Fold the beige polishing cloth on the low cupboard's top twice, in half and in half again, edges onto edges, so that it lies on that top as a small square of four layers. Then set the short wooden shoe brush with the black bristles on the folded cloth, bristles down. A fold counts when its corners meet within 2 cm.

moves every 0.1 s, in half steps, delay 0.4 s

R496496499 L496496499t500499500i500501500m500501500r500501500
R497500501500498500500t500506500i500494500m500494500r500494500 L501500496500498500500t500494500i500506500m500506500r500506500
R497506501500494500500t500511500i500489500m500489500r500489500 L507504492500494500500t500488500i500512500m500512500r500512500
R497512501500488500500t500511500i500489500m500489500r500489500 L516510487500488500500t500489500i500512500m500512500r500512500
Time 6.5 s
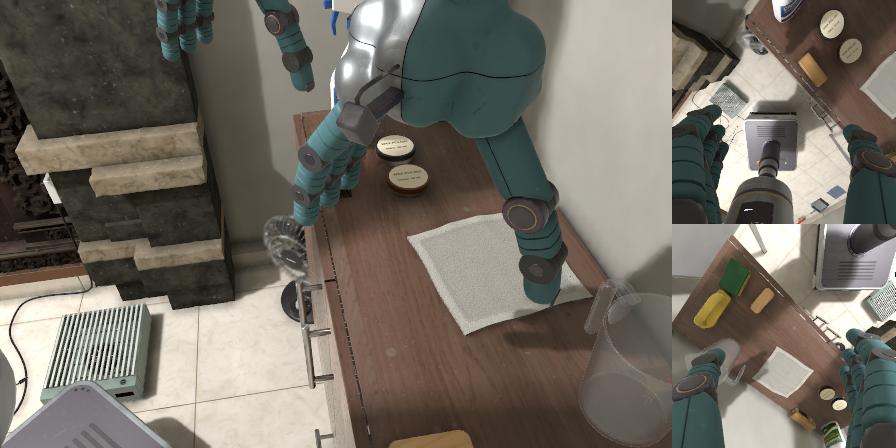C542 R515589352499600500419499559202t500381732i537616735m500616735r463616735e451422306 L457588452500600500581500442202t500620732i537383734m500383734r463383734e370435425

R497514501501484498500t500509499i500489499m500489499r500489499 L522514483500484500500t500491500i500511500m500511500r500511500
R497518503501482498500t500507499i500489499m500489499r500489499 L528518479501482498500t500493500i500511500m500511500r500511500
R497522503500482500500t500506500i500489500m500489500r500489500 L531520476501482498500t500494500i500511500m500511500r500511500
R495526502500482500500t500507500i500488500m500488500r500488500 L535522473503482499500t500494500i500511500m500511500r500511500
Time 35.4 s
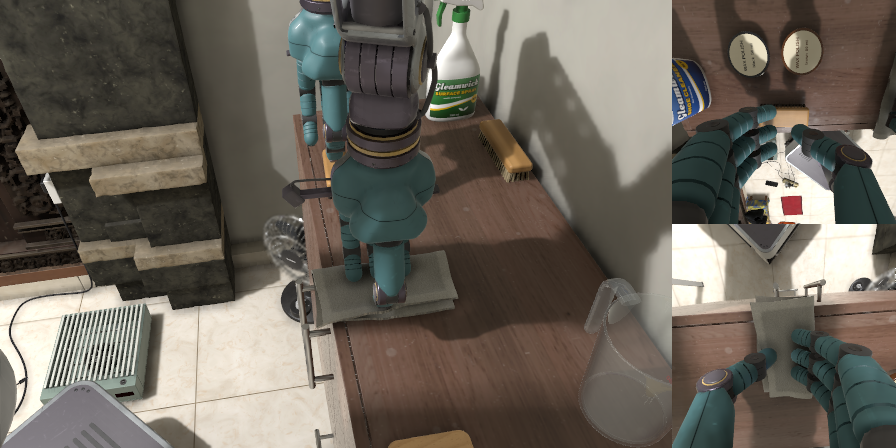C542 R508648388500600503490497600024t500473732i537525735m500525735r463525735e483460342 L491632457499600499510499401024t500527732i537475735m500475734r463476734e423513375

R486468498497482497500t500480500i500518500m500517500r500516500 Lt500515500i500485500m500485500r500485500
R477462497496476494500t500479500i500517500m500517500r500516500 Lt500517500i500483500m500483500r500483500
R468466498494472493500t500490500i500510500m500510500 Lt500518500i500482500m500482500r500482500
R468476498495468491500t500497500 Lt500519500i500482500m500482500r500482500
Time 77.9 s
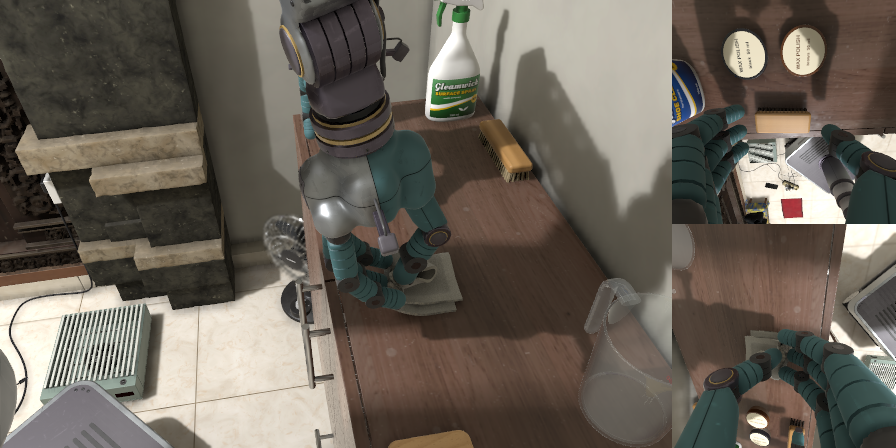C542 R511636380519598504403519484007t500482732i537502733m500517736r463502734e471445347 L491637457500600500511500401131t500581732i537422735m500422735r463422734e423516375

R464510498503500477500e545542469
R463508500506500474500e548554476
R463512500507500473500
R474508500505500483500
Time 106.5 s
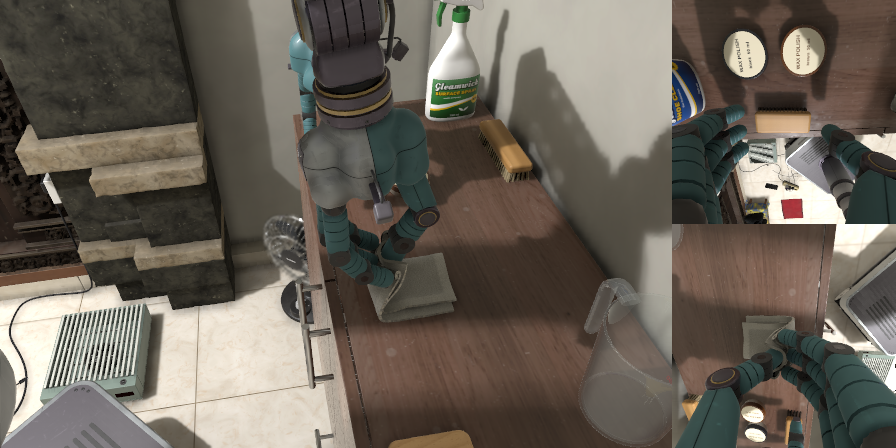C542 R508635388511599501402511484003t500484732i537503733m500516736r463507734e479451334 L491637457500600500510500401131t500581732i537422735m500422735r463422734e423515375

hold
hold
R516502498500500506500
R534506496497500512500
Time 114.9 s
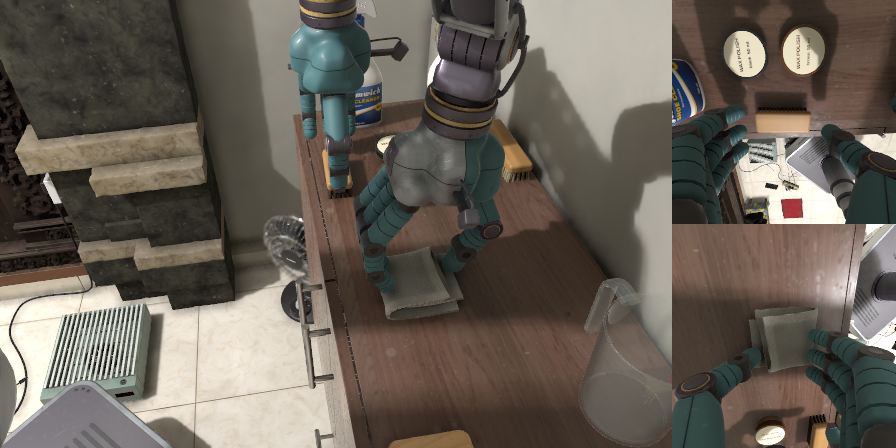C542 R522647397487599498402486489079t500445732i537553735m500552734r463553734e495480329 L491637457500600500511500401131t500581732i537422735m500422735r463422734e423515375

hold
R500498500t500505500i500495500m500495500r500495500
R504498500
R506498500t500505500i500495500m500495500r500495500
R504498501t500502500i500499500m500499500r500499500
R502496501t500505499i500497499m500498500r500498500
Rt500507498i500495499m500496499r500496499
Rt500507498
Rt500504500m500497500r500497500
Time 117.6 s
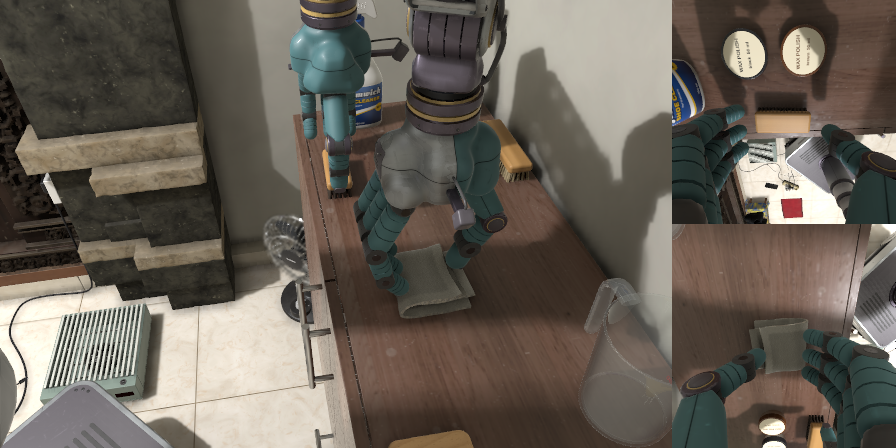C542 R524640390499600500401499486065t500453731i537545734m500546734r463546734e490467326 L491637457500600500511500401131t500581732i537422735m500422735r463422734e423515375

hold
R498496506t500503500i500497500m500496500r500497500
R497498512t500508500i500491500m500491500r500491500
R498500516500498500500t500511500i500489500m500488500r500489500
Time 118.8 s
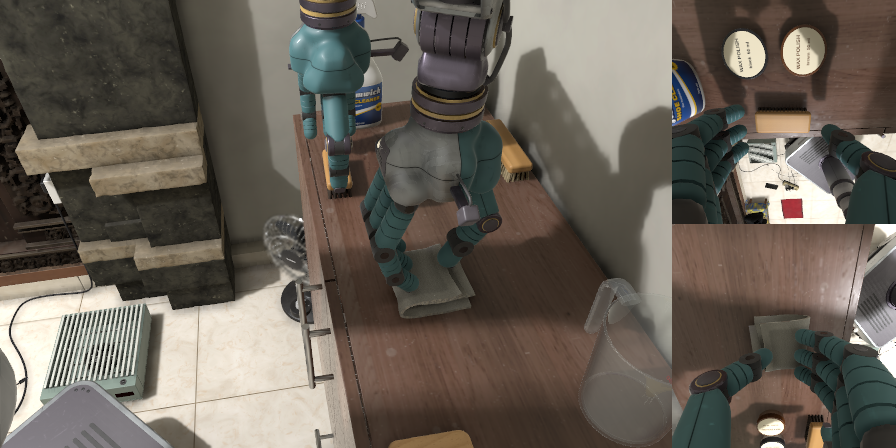C542 R524642393497600500401497485037t500465731i537531734m500531734r463531734e491470328 L491637457500600500511500401131t500581732i537422735m500422735r463422734e423515375

R496504499t500505499i500497499m500497499r500498499
R498504499t500507498r500497499
R498504499i500497499m500497499r500497499
Ri500498500m500498500
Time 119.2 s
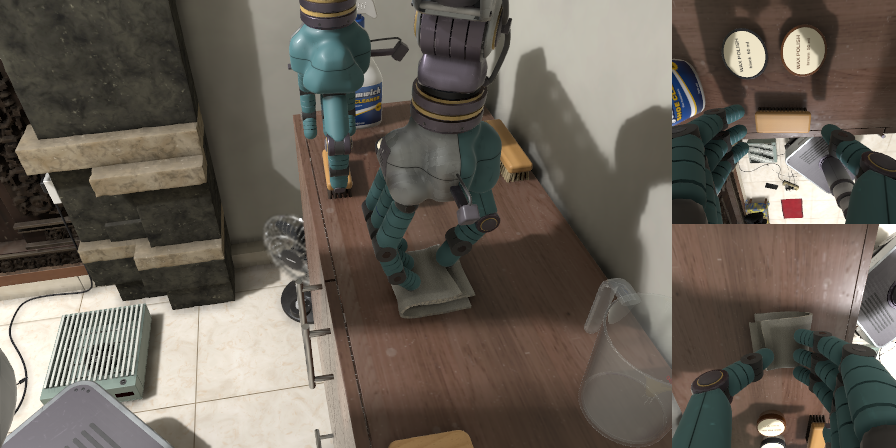C542 R524643395497600500401497485033t500467731i537529734m500529734r463529735e492472329 L491637457500600500511500401131t500581732i537422735m500422735r463422734e423515375

Rt500502500i500498500m500498500r500498500
Rt500502500
Ri500498500m500498500r500498500
Rm500499500
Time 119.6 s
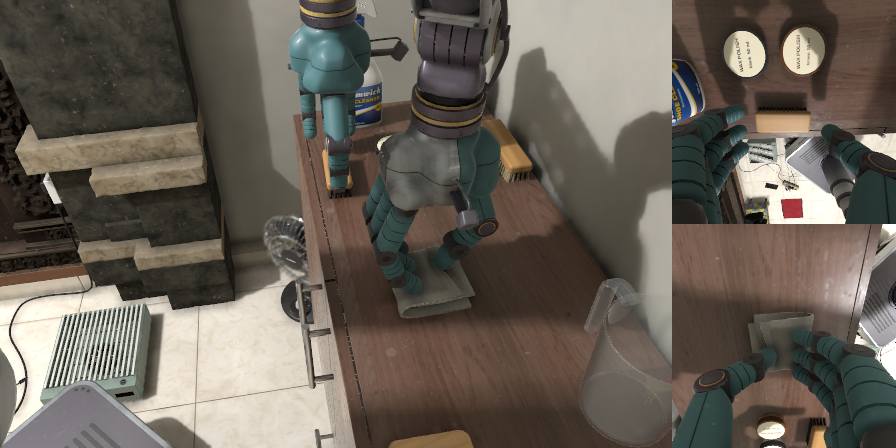C542 R524645395497600500401497484026t500472730i537527734m500526734r463527734e492473329 L491637457500600500511500401131t500581732i537422735m500422735r463422734e423515375

R497498501t500499501
R497500501i500500501
R496500499t500498501r500501500
Rm500500501r500501501
R498498499i500501500
hold
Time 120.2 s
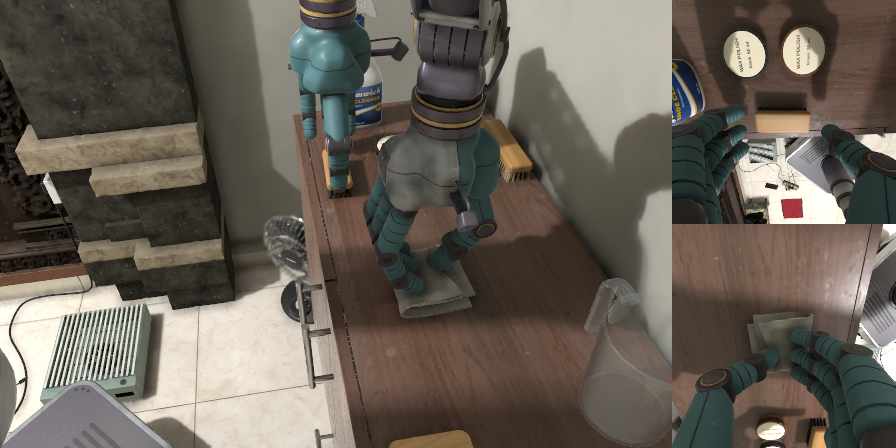C542 R524645395497600500401497485022t500474730i537524734m500524734r463525734e492473329 L491637457500600500511500401131t500581732i537422735m500422735r463422734e423515375

Rt500499501
hold
Rt500499501
hold
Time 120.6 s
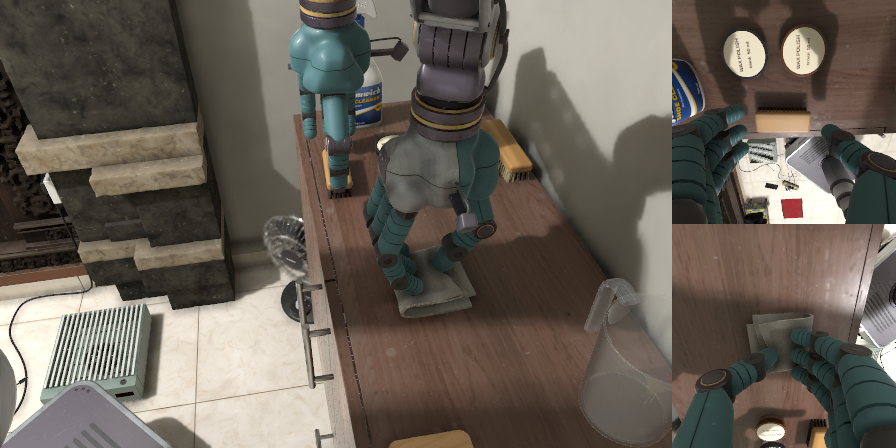C542 R524646395497600500401497484023t500473731i537525734m500524734r463525734e492473330 L491637457500600500511500401131t500581732i537422735m500422735r463422734e423515375

R496498499
R496500499
hold
hold
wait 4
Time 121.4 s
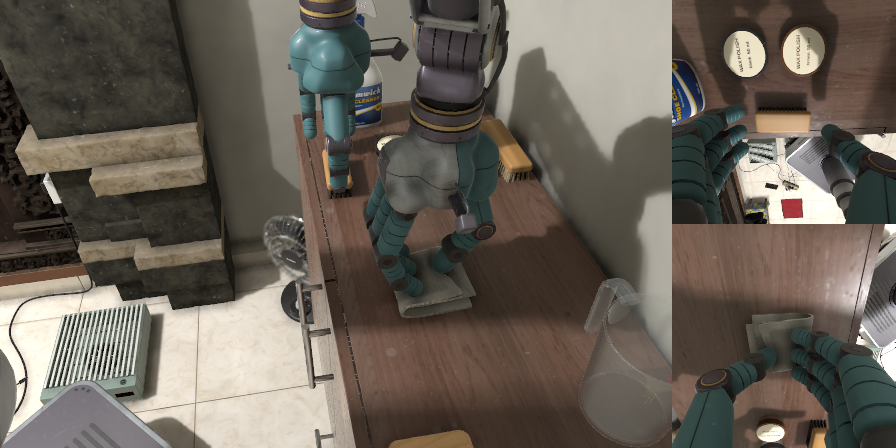C542 R524646395497600500401497484024t500472732i537525734m500524734r463525734e493474330 L491637457500600500511500401131t500581732i537422735m500422735r463422734e423515375

R498500499
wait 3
Rt500502499i500499500m500499500r500498500
Rt500505498i500497499m500498499r500497499
Rt500508498i500496499m500496499r500496499
hold
Rr500497499
R498500499t500504499i500497500m500497500r500497500
hold
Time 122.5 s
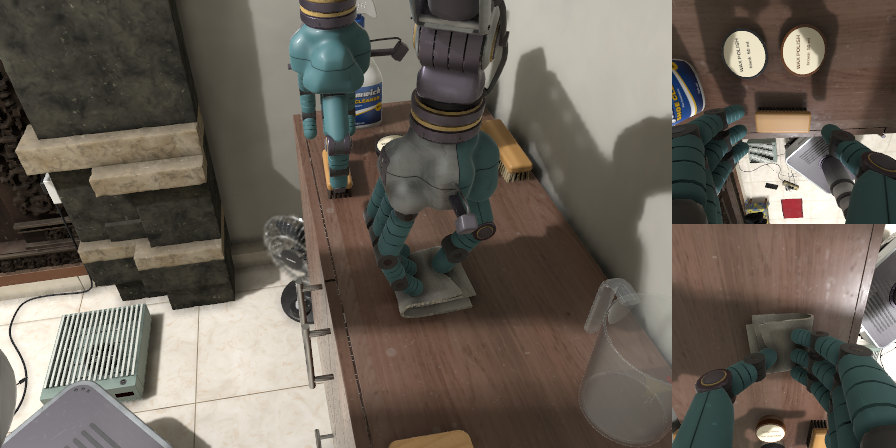C542 R524646395497600500401497484022t500474731i537524734m500523734r463524734e493474330 L491637457500600500511500401131t500581732i537422735m500422735r463422734e423515375

R498498499i500497500m500497499r500498500
Rt500503499m500497499r500498499
Rr500498499
Ri500498500r500498500
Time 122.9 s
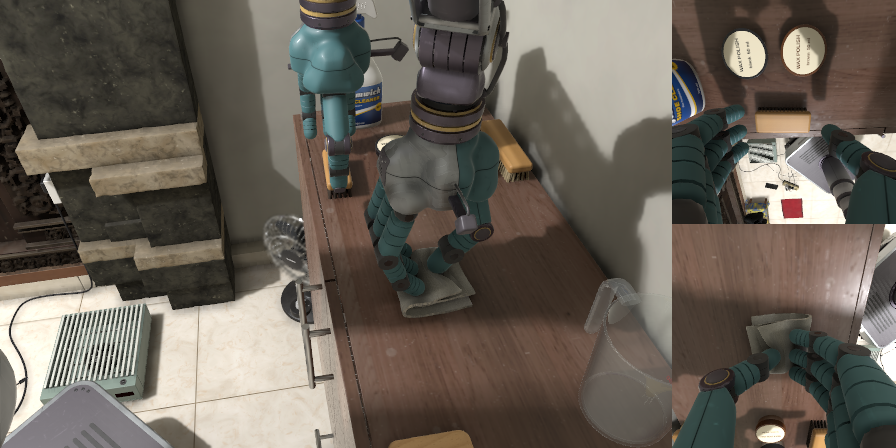C542 R524646395497600500401497485013t500480730i537521733m500521734r463521733e493474330 L491637457500600500511500401131t500581732i537422735m500422735r463422734e423515375

hold
Rm500497500
Rt500502500
Ri500498500r500499500
Rt500502500m500497499r500498500
R498494499t500503499
R494484500499500497500i500498499m500497499
R489474500500500494500m500497499r500498499
R486466498500500494500
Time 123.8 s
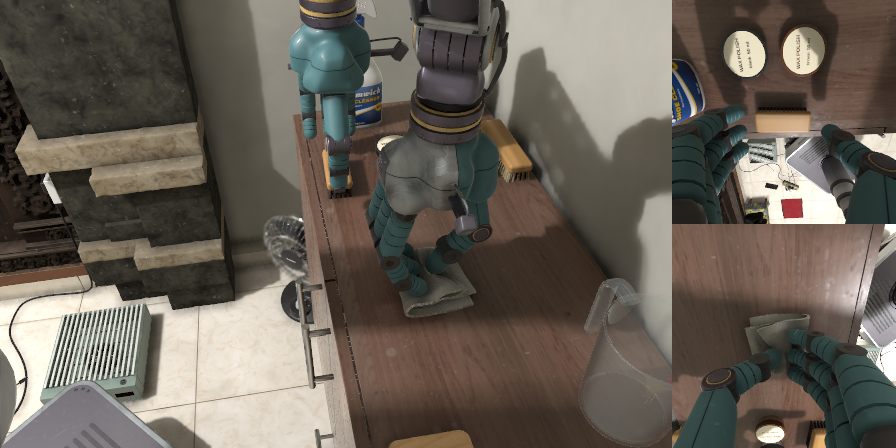C542 R524646394496600500401496485008t500482729i537518733m500518734r463518733e493474330 L491637457500600500511500401131t500581732i537422735m500422735r463422734e423515375

R486462498500498494500t500502500i500499500r500499500
R487462499500498494500
R488468497500500496500
R492478499t500502500i500499500m500497500r500499500
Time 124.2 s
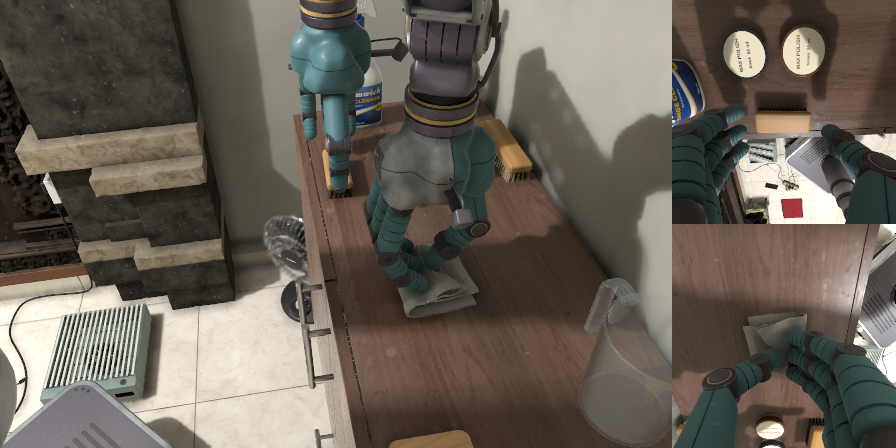C542 R523643394499600500401499485005t500484729i537516733m500517733r463516733e491471330 L491637457500600500510500401131t500581732i537422735m500422735r463422734e423515375

R496490500500500500500
Rt500503499i500499500m500496499r500499500
Ri500499500r500499500
Rm500496499
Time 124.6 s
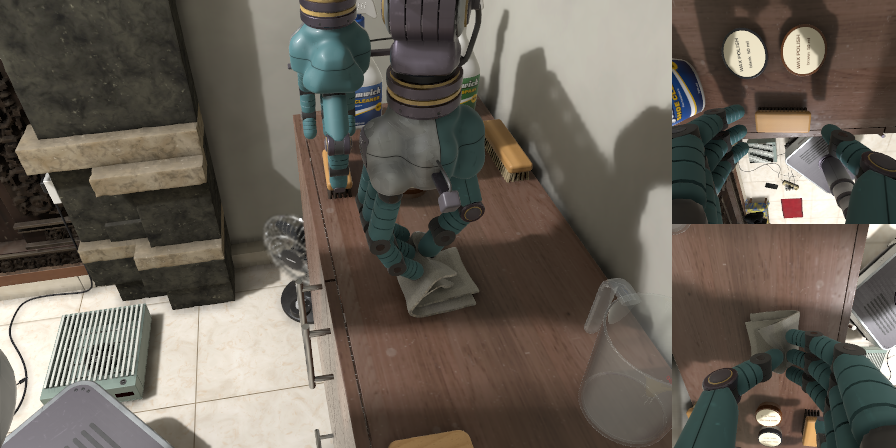C542 R521637394504600500401504484005t500484729i537515733m500517733r463515733e487462330 L491637457500600500511500401131t500581732i537422735m500422735r463422734e423515375

Ri500499500r500499500
hold
R496488499499500497500t500504499i500499500r500499500
R492470499501500492500
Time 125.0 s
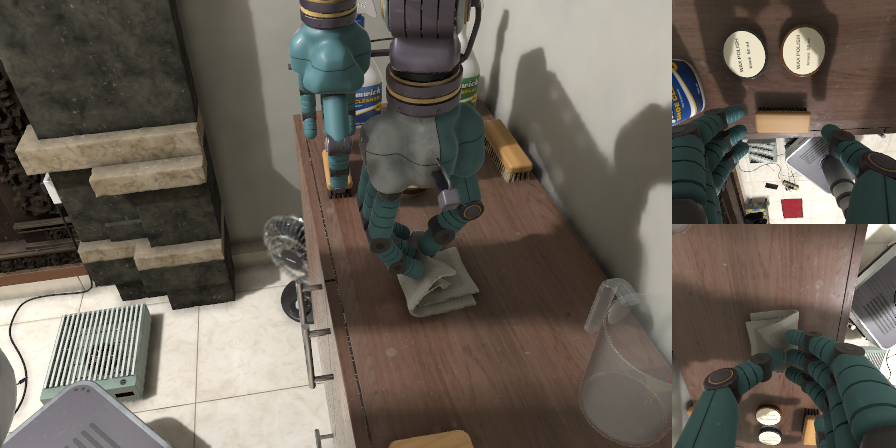C542 R521636394503600500401503484004t500484730i537514733m500516734r463514733e487462330 L491637457500600500510500401131t500581732i537422735m500422735r463422734e423515375

R486452498503500488500m500496499
R482438497502500484500i500499500m500495499r500499500
R484432498502500484500
R489430500500500483500
R494432498500500483500t500504498i500499500
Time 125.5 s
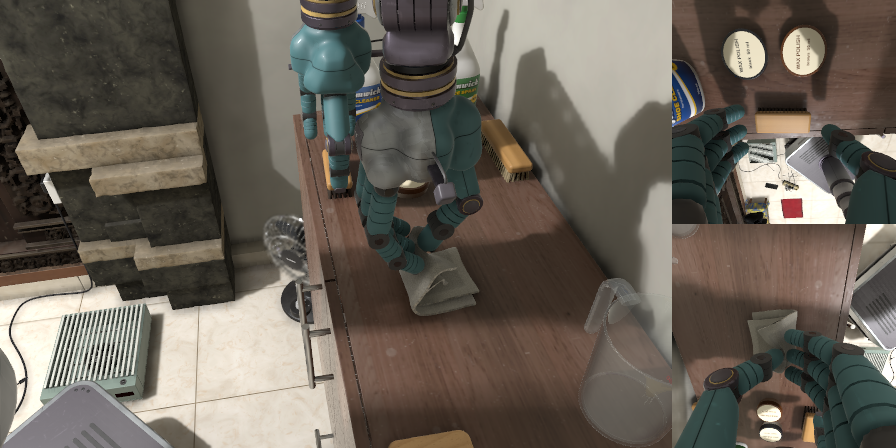C542 R521633394507600501402507484003t500485730i537513733m500516734r463513733e485459330 L491637457500600500511500401131t500581732i537422735m500422735r463422734e423515375

R498432499502500486500
R500432500502500486500
R500432500500500485500r500499500
R499436502500502485500
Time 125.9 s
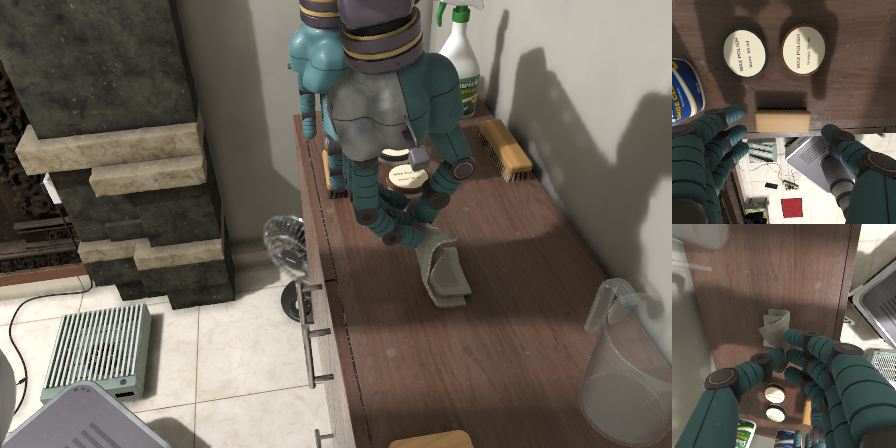C542 R519619394520598504403521484003t500485730i537512733m500516735r463512733e474444332 L491637457500600500511500401131t500581732i537422735m500422735r463422734e423515375

R500448500501502487500
R500464500501500492500m500495498
R500482500t500504499
hold
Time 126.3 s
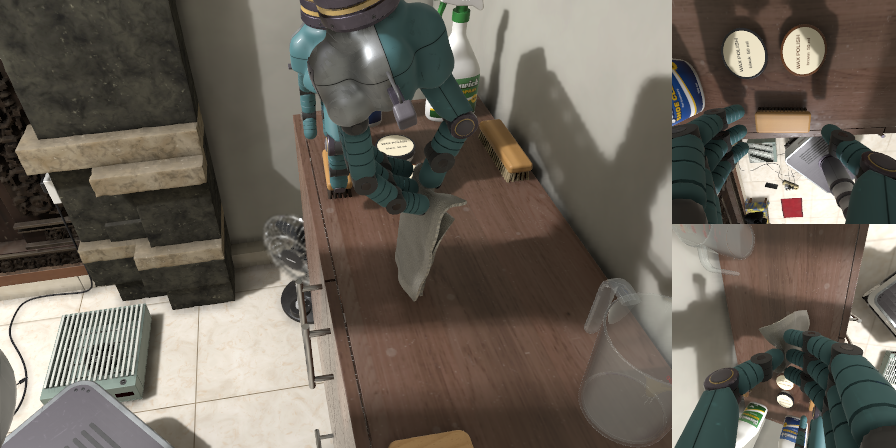C542 R520606394530595505406531485003t500485730i537512733m500516735r463512733e464433330 L491637457500600500511500401131t500581732i537422735m500422735r463422734e423515375

hold
R496496499t500505498
Ri500499500r500499500
Rm500494498
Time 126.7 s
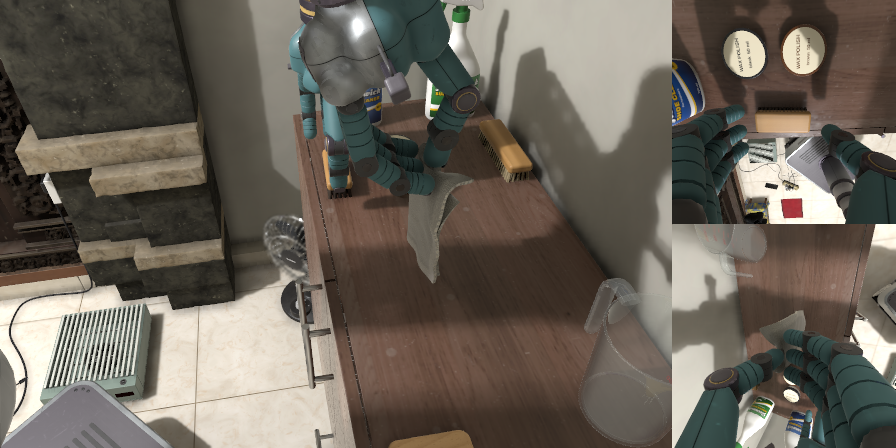C542 R521599394537593506408537485003t500485730i537512733m500516734r463512733e459428328 L491637457500600500511500401131t500581732i537422735m500422735r463422734e423515375

hold
hold
hold
hold
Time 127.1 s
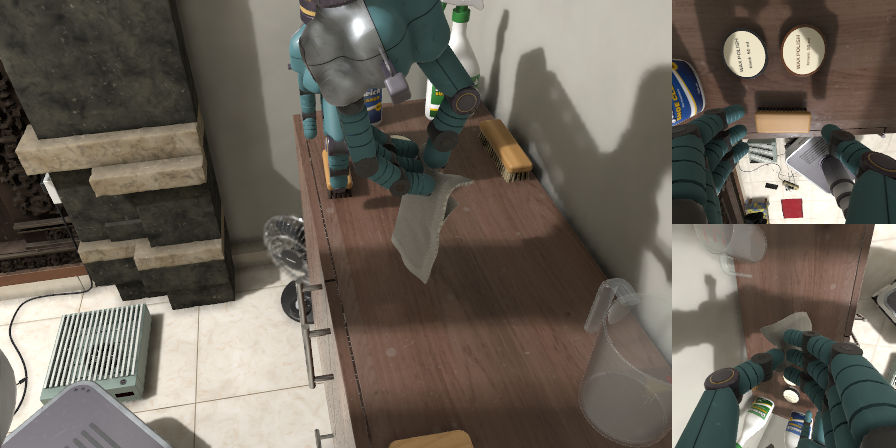C542 R521599394537593506408537485003t500485730i537511733m500516735r463511733e459428328 L491637457500600500510500401131t500581732i537422735m500422735r463422734e423515375

hold
hold
hold
hold
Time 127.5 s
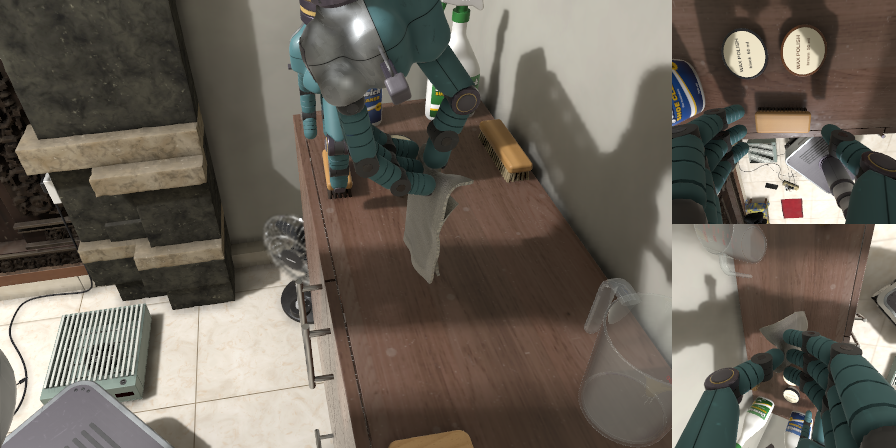C542 R521599394536593506408537485003t500485730i537511733m500516735r463511733e459428328 L491637457500600500511500401131t500581732i537422735m500422735r463422734e423515375

hold
hold
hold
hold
